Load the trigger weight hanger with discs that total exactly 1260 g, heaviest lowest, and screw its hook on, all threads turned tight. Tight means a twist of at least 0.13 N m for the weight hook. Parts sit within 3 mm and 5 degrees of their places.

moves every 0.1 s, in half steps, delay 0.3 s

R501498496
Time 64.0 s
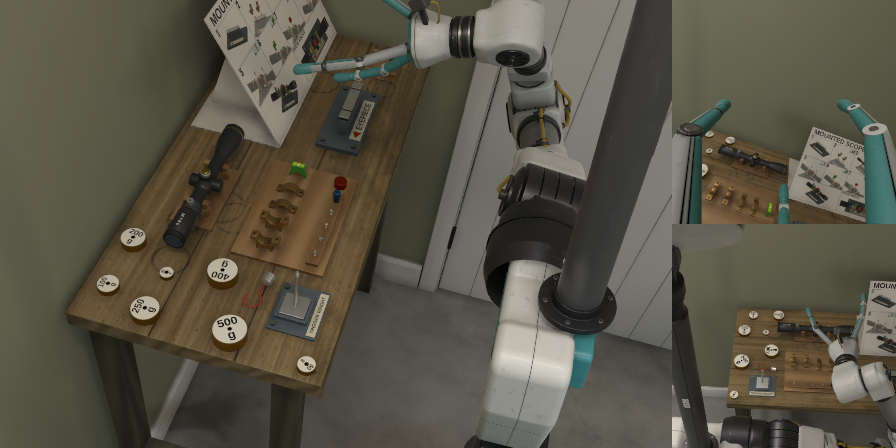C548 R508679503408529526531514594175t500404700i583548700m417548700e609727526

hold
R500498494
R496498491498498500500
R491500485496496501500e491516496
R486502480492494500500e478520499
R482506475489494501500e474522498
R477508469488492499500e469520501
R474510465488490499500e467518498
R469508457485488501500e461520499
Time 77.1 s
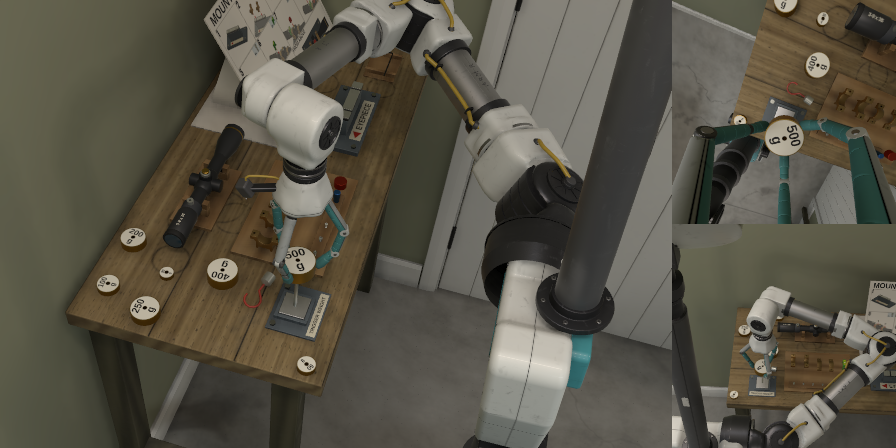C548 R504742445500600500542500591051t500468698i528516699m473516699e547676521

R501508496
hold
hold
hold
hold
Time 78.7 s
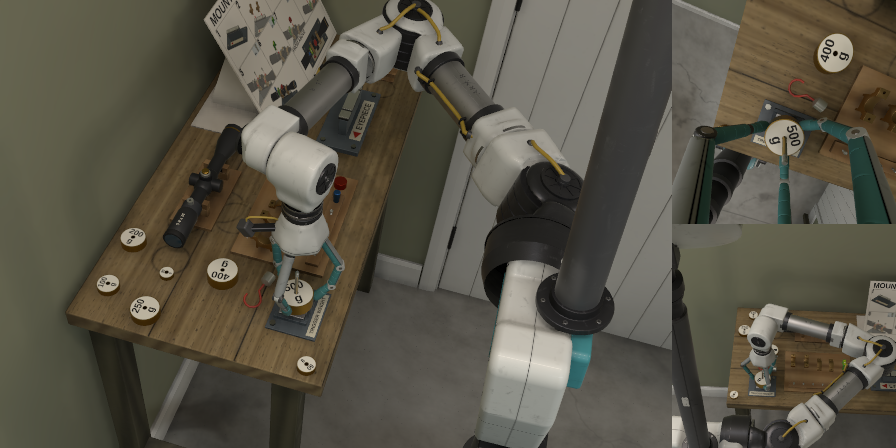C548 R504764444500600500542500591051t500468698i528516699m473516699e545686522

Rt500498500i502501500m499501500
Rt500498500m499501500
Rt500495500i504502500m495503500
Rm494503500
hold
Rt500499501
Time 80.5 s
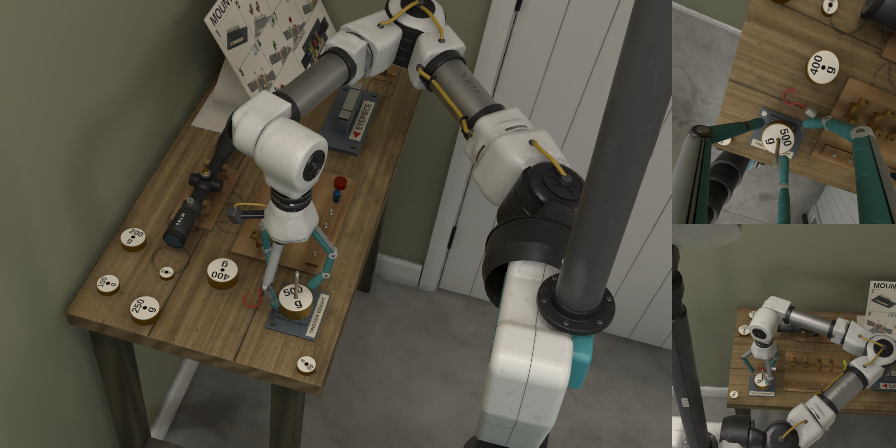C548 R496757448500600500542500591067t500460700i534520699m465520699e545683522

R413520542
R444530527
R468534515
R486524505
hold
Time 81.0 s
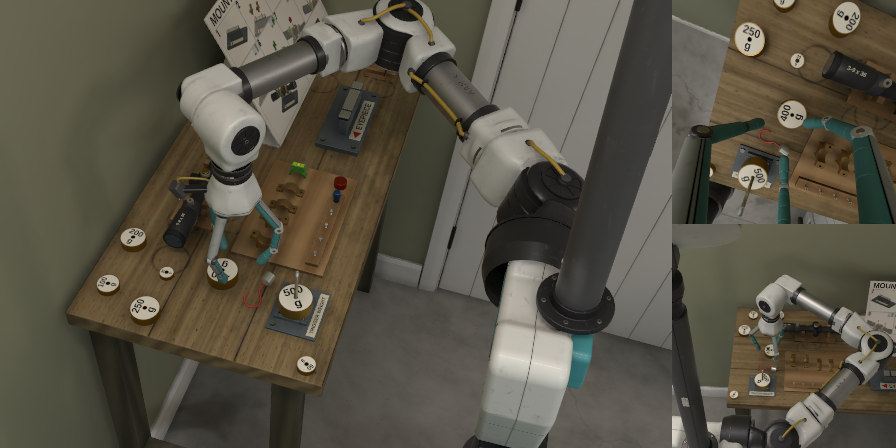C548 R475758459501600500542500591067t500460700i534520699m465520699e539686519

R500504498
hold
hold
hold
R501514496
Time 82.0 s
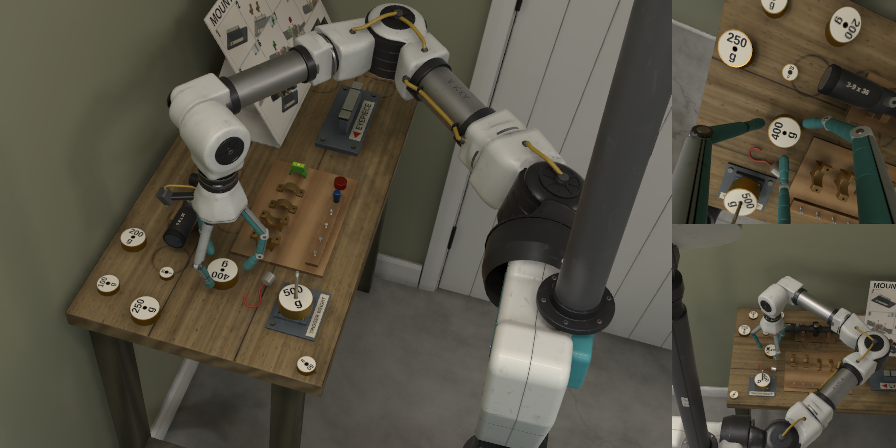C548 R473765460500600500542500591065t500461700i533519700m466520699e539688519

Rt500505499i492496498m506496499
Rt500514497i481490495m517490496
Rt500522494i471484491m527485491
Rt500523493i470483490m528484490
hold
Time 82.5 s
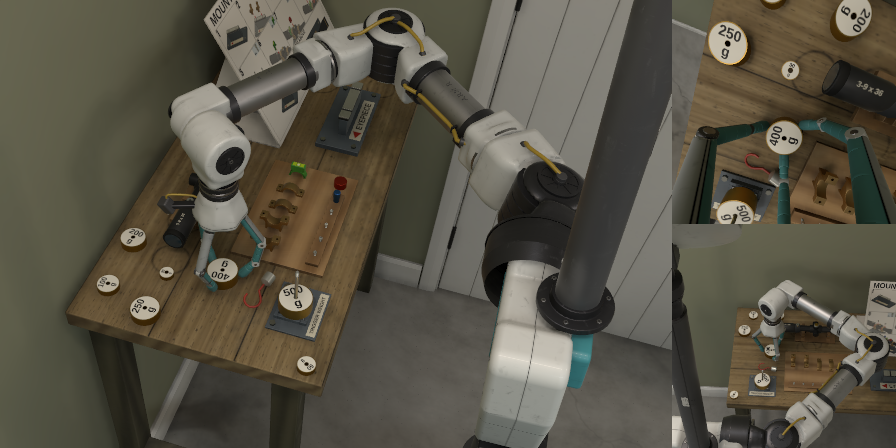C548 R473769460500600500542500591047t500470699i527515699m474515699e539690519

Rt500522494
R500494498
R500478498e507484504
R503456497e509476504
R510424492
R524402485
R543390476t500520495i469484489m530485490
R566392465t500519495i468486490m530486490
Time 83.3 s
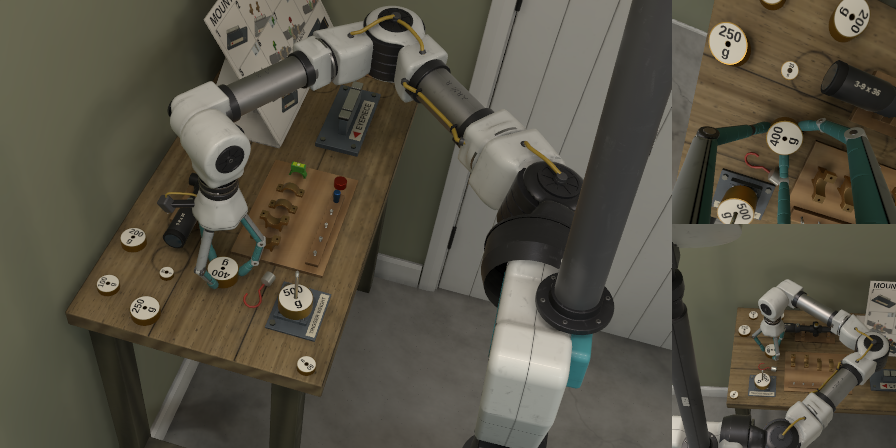C548 R473766460500600500542500591047t500471698i527516699m474515699e539687519

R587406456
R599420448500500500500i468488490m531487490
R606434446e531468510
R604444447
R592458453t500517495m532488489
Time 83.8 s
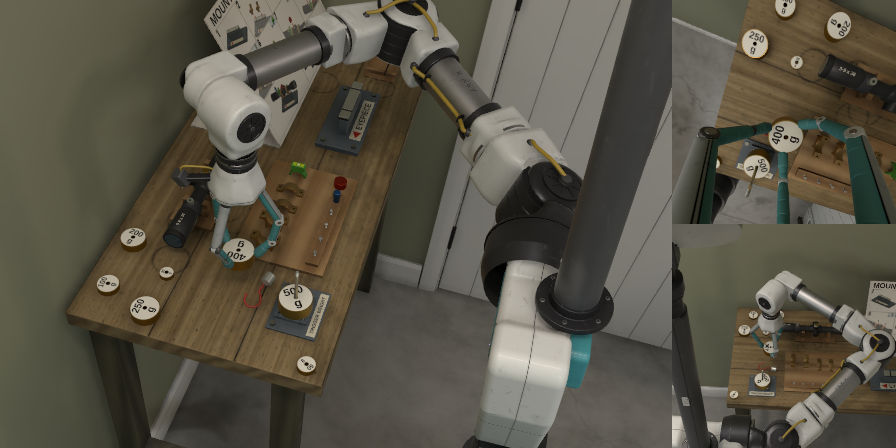C548 R483747455500600500542500591047t500473698i528514700m473514700e544680520

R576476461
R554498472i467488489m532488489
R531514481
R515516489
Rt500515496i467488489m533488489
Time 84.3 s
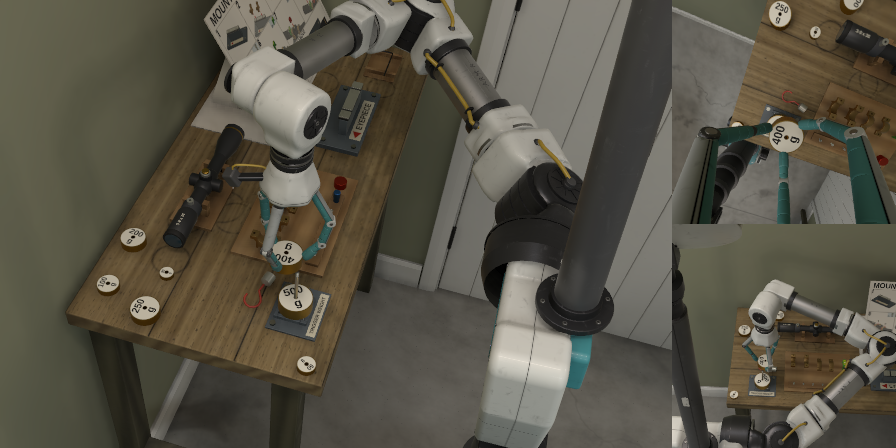C548 R501739446499600500541500591047t500474698i528515700m473515700e547675521

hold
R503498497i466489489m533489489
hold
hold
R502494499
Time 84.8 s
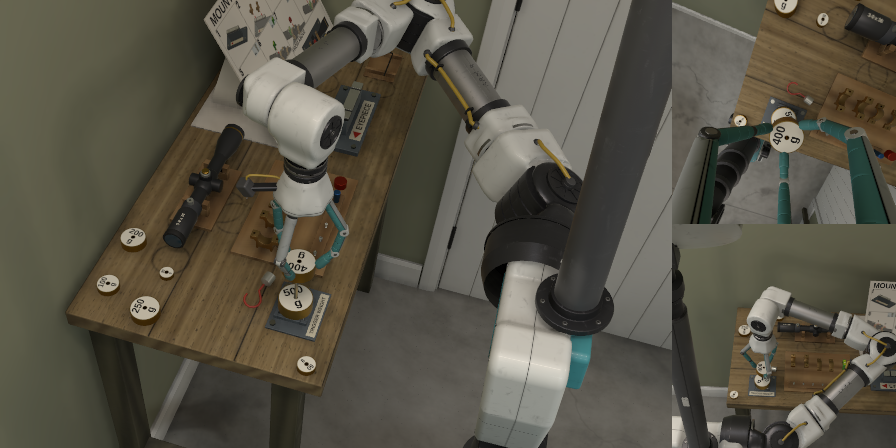C548 R504741445500600500542500591047t500474698i528516700m473516700e547676521

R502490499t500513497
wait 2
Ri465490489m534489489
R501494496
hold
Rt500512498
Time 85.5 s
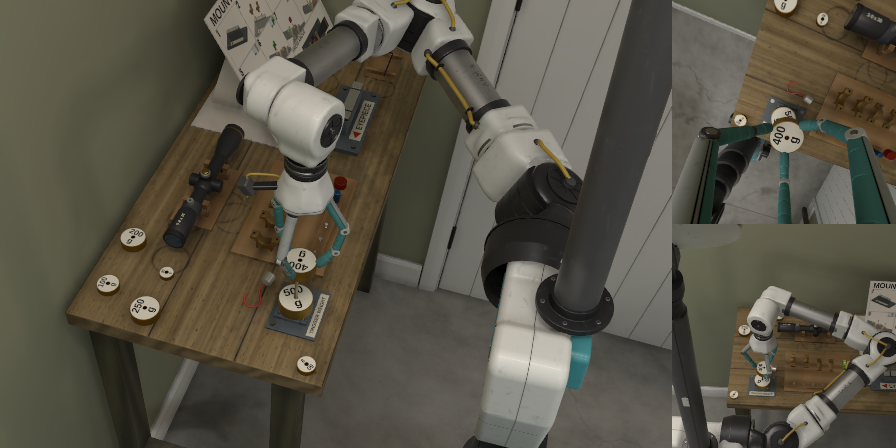C548 R504741445500600500542500591047t500475698i528516700m473516700e547676522

hold
R498494491504500499500t500511498m535490489
R497496487507500498500t500510498i466490490m534491489
R496500484509500498500t500508498i468491490m532492490
R497504489507500498500t500506499i470493491m530492491
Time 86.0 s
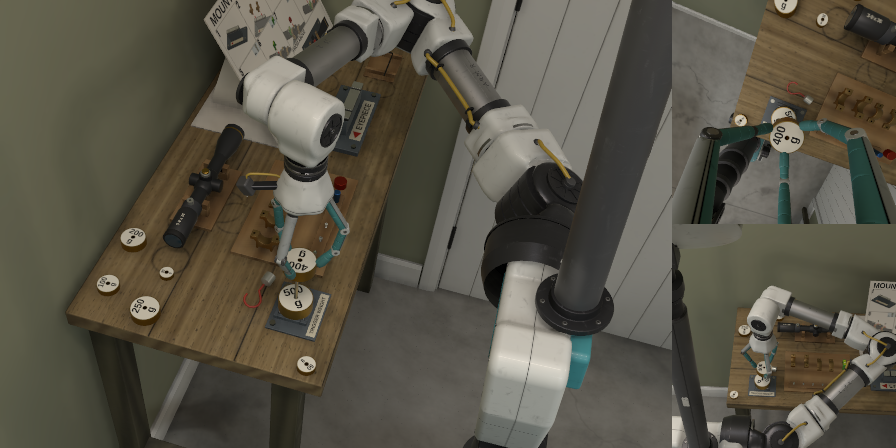C548 R504741445500600500542500591047t500475698i528517700m473516700e547676521

R500508494t500505499i471493492m528493492
R501510496i472493492m527493492
Rt500505499i473493493m526493493
R503502497i474494493m525493493
hold
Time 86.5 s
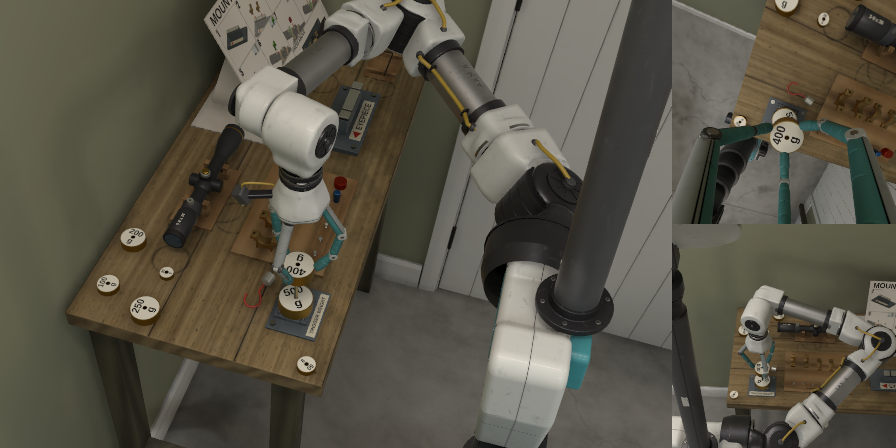C548 R503742443502600504542496591048t500474699i528517700m473517700e542675519

Rt500504499i475494493m525494493
hold
R500496498m524494493
R500500498t500505499i474494493m525493493
R500518498m526493493
R501540496i473493493e504516507
R503560497
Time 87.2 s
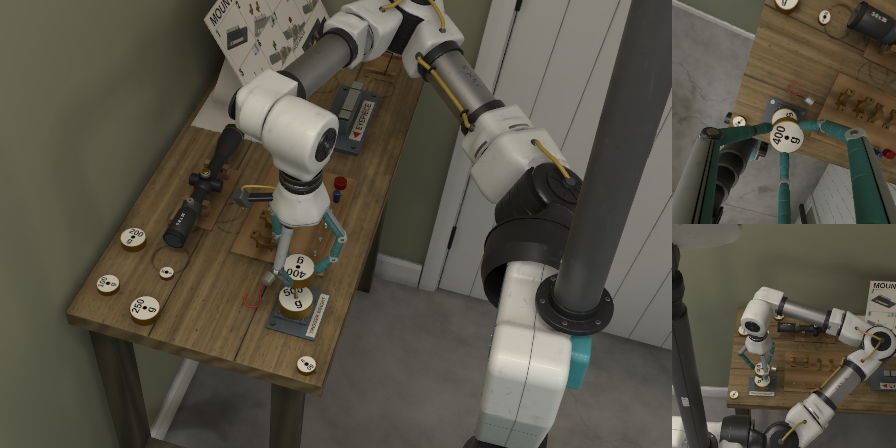C548 R504743443502600504541496591048t500474699i528517700m473517700e542676519

R501570496i474494493
R503562497m525494493
R502550499t500503499i481495495m519495495
R502528499t500501500i493498499m507498499
Rt500499500i501500500m499500500
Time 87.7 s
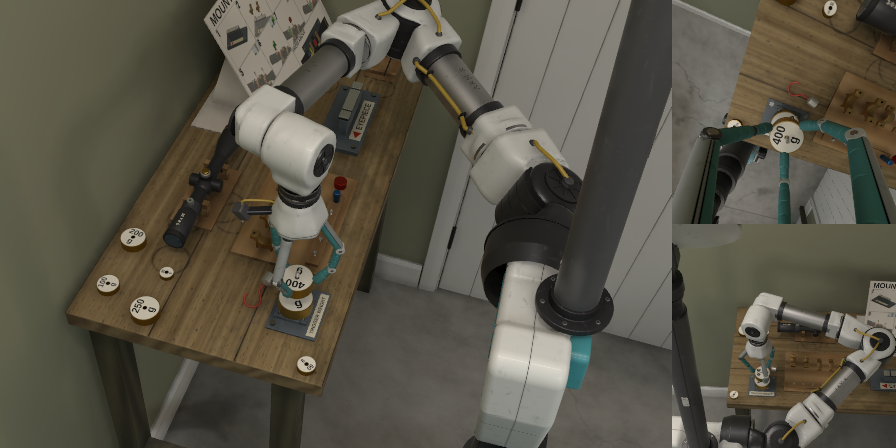C548 R503753443502600504542496591048t500474699i528517700m473517700e541680519

Rt500499500i501501500m499501500
R501500496t500498500i501501500m499501500
Rt500497500i501501500m499501500
Rt500492500i504503500m496503500
Rt500491500i505503499m495503499
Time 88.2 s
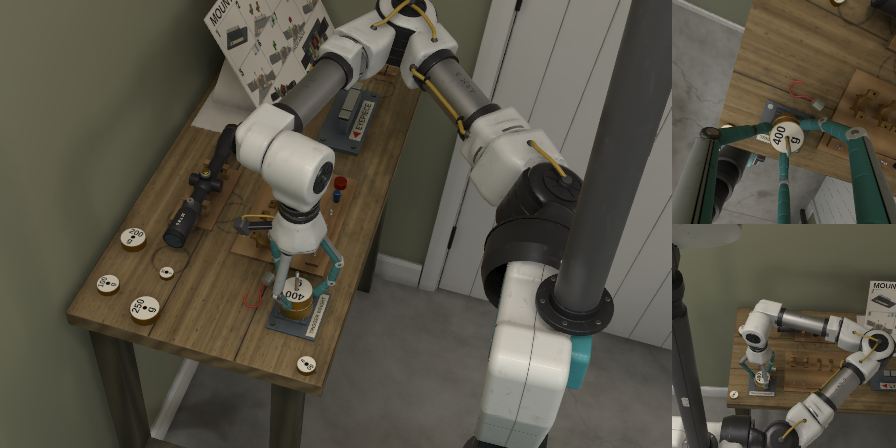C548 R504758443502600504542496591052t500473699i530518700m470517700e541682520

Ri504502499
Ri500499500m499500500
Rt500499500i499499500
hold
Rm501499500
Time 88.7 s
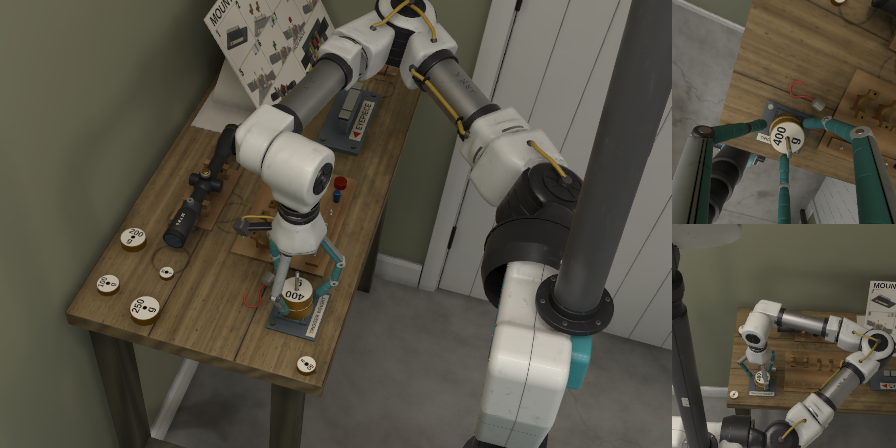C548 R504758443502600504542496591065t500463699i534520700m466520699e541682520

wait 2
R500474498
R500450498t500502501i498499500m503499500
R494416500500496500500t500502500i496498499m504498499
R484402504500490500500t500510498i487492497m513493497e515458499
R452424521502472500500t500502500i498499500m502499500
R417460537503454503500t500508499i492495499m508495499
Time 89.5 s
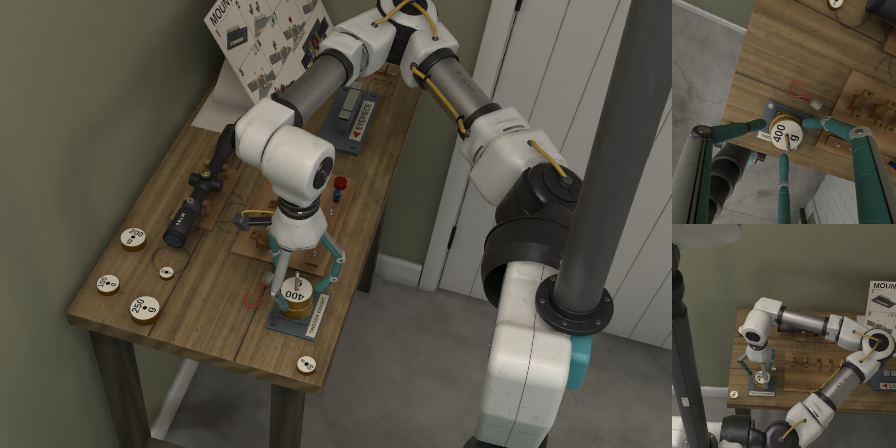C548 R503752443501600504541496591060t500464700i532519699m469518699e542680519

R389496551503438503500t500496502i505503502m495503502
R374516558505430503500t500497501m496502501
R372522561505426505500t500495501e481522493
R372524561505424505500e480516491
R374526561505422505500
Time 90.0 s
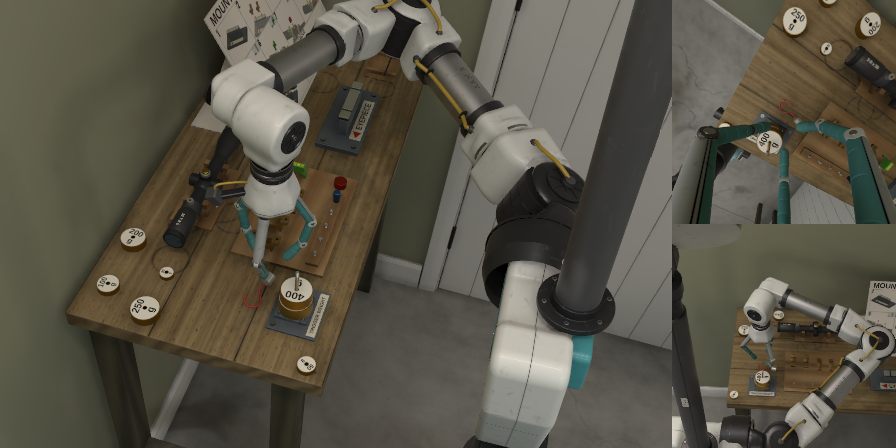C548 R487745451499600505513495599052t500467700i528516699m473516699e540678518

R374526561507422506500
R372526561506422508500
R372524561506422508500
R372526561504422507500
R374528559505426505500
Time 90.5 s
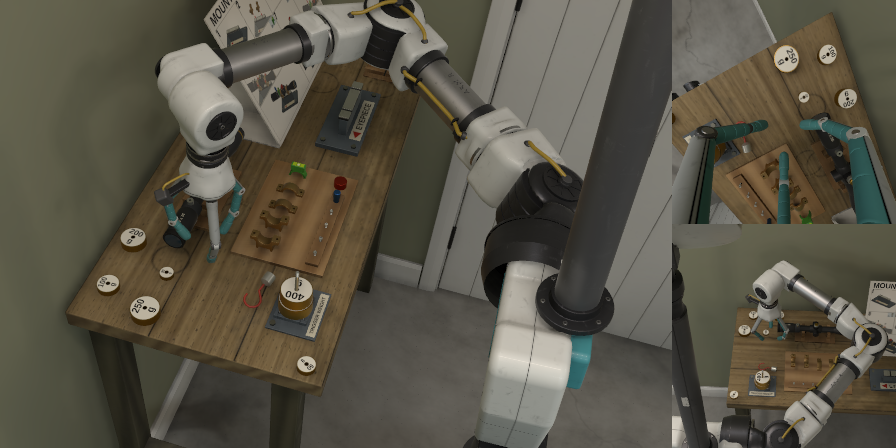C548 R461750463494600506462492592056t500466700i529517700m471517700e534682515

R388534555505434505500
R405540544505446505500
R437544532505462505500
R463542516
R486530507501490502500
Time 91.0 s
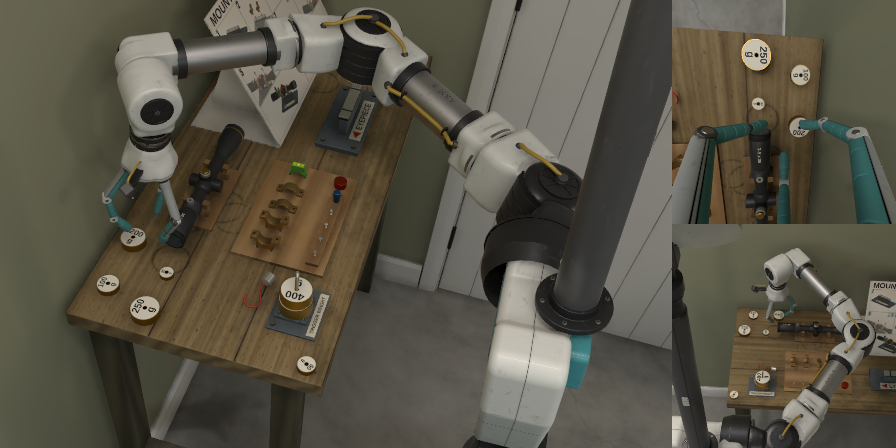C548 R437756475489599504424489564056t500466700i529517700m471517700e526687510

hold
hold
hold
hold
R501514496
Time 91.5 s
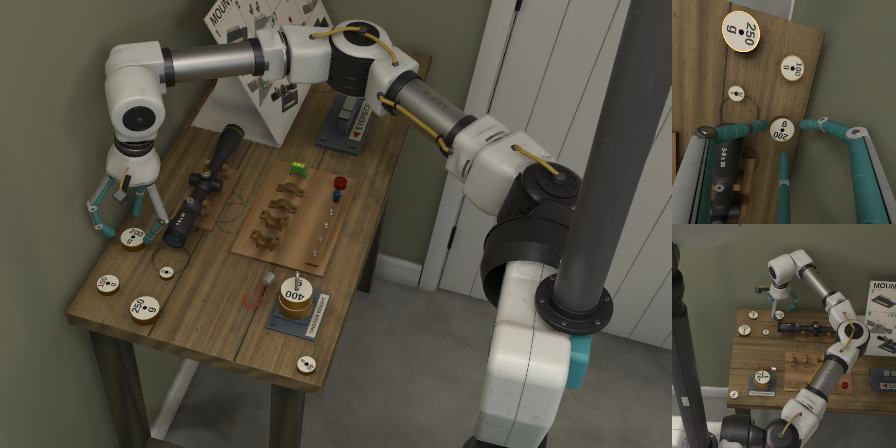C548 R432762477487599503418487556056t500466700i529517700m471517700e524690509

R500528498t500503500i498499500m502498500
R502538499t500505500i496497500m504497500
R502534499t500505500i496497500
R502522499t500506500i496497500m505498500
Rt500506500i495498500m505498500
Ri495498500m504498500
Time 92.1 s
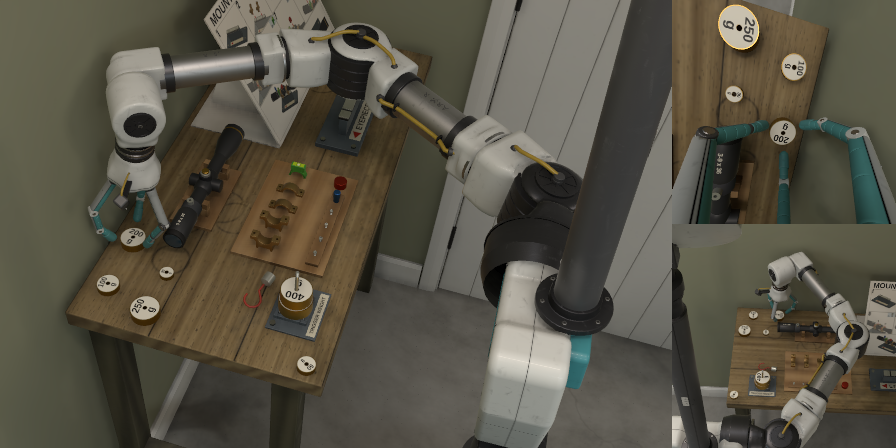C548 R432767477487599504418487556049t500469700i527515700m473515700e524692509

Rt500506498i492496498m508495498
Rt500513496i484490495m516490495
Rt500518494i477487491m523487491
hold
Rt500516495m522487492
R501494496
R503474497
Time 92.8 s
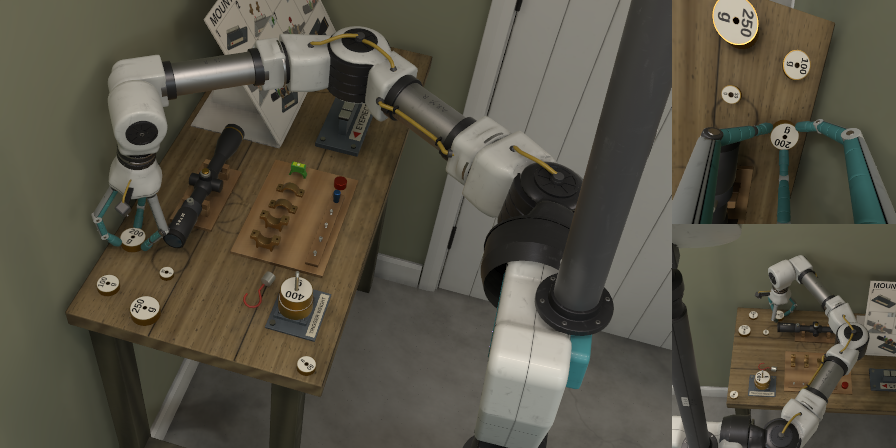C548 R432769477487599504418487556039t500476699i523513699m477513699e524693509

R505450495e504474501
R517416490
R538396481
R566398467
R594412455
R614434446
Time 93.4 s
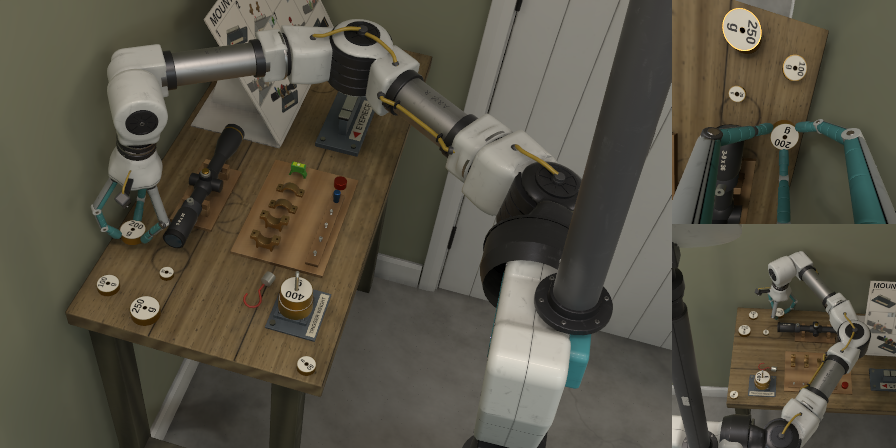C548 R434760476486599504418487556039t500475698i523513699m477513699e526688510

R626450442
R633462438
R635466439500500498500e556484532
R635468437m523488492e554482530
R635468437e548484524
